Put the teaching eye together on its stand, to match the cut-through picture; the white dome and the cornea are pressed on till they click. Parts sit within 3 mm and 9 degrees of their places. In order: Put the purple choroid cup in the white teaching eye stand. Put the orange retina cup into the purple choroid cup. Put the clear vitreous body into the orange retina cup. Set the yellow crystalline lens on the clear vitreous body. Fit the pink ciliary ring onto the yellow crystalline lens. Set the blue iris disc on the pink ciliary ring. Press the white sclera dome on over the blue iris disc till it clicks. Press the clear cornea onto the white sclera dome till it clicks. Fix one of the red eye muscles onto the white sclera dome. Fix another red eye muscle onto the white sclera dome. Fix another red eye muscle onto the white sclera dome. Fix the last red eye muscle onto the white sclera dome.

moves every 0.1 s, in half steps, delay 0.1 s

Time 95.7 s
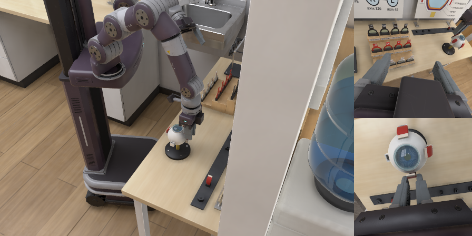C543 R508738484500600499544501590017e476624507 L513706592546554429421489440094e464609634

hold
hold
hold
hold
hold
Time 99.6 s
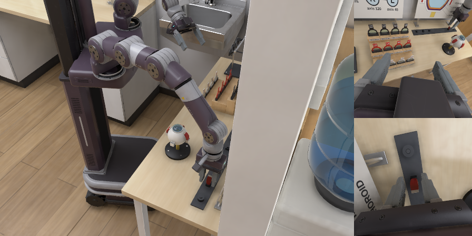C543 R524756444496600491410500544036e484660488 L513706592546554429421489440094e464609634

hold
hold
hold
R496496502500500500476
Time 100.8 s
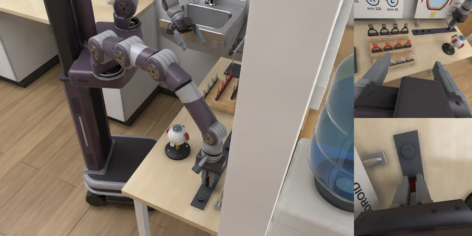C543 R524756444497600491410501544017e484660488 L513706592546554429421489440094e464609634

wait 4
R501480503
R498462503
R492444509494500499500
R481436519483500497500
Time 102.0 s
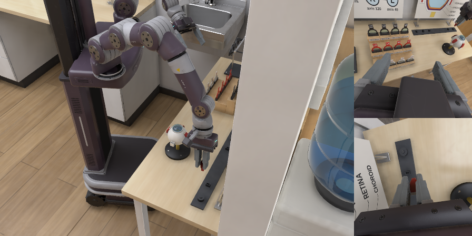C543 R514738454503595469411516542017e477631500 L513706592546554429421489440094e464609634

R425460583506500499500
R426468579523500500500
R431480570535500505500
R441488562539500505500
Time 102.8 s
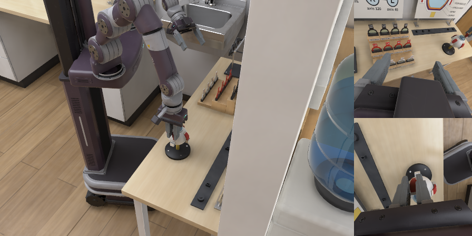C543 R491731478501600498410502544017e464616505 L513706592546554429421489440094e464609634

R495516504502500501500
R499506502
hold
hold
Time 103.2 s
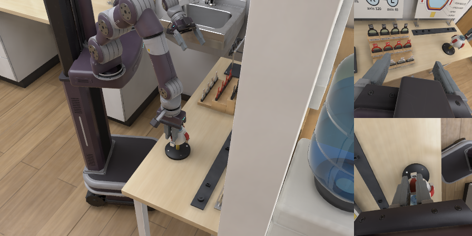C543 R491734478500600499410501544017e465617504 L513706592546554429421489440094e464609634

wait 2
R497504501
R496508500
R496510500
R497510501
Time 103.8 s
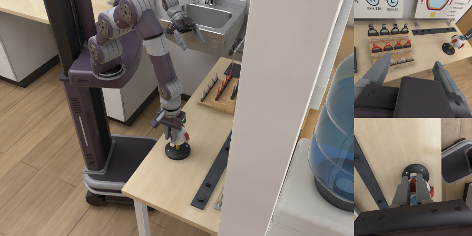C543 R490736478500600499410501544017e466618503 L513706592546554429421489440094e464609634

R499510502
R500510500498498499500
R500512500
R499510502
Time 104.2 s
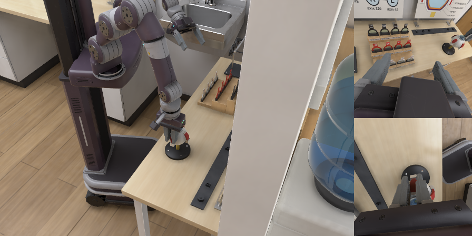C543 R490738478501600499410501544017e466620502 L513706592546554429421489440094e464609634

hold
R497500501
hold
hold
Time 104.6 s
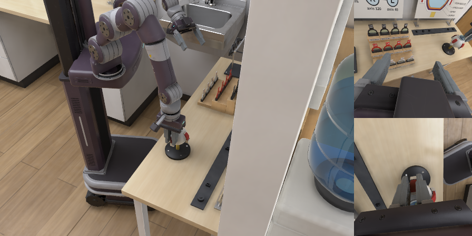C543 R490740478501600499410501544017e467621501 L513706592546554429421489440094e464609634

R497498501500502500511
hold
R499498502500500500500
hold
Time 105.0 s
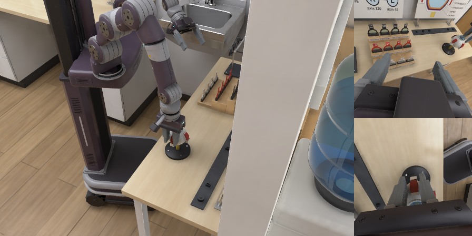C543 R490740478501600499410501544028e467621501 L513706592546554429421489440094e464609634

R499488502
R499472502
R497456501494500499500
R497446501487500499500
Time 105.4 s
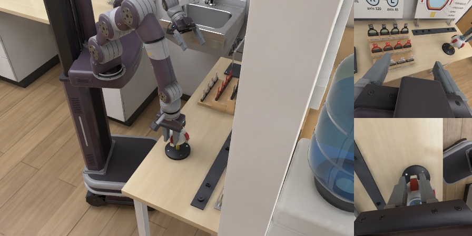C543 R490736478501600499410501544028e465617504 L513706592546554429421489440094e464609634

R494442501477500500500
R492444505469500500500
R492448505468500499540
R491452506472500499540e478470550
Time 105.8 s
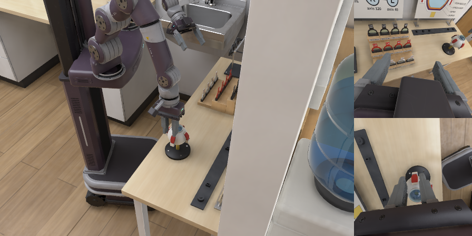C543 R489725478502598481410510543031e459609515 L513706592546554429421489440094e464609634

R490448505478500501540e473470544
R487442506486500500526e463468541
R487442506e462472535
R490450505e467478527
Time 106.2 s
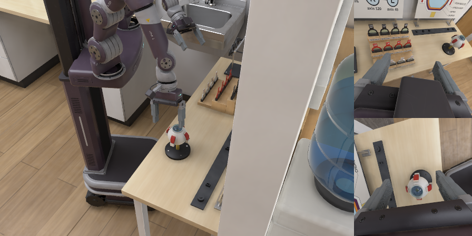C543 R487714480503595468410517541094e452603523 L513706592546554429421489440094e465609634

R492468505e478488517
R496486502e491496506
Re500500500
R500498500
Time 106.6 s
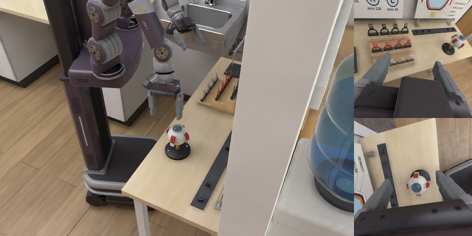C543 R486708480503595468410517541094e449601525 L513706592546554429421489440094e465609634

hold
hold
hold
hold
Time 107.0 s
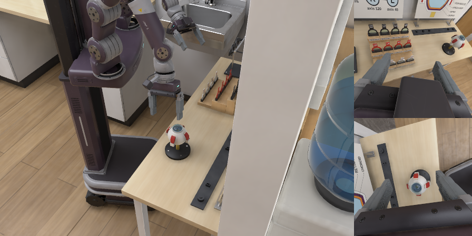C543 R486708480503595468410517541094e449601525 L513706592546554429421489440094e465609634

hold
hold
hold
hold
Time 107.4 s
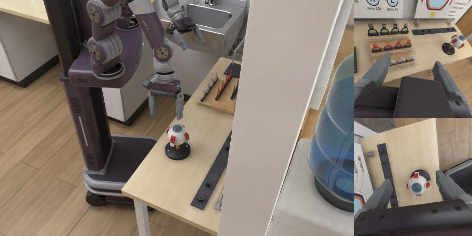C543 R486708480503595468410517541094e449601525 L513706592546554429421489440094e465609634

hold
hold
hold
hold
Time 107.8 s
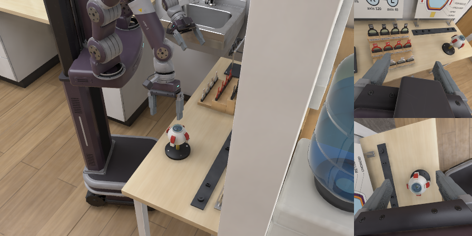C543 R486708480503595468410517541094e449601525 L513706592546554429421489440094e465609634

done
